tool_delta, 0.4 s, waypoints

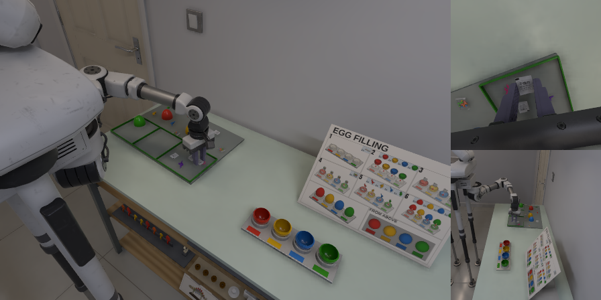R -67 689 743, 0 100 0, -71 0 -70, 23. Base. Camera 761, 3 65 76, 100 -5 0

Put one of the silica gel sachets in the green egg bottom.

R642487480500499494497 B500500500
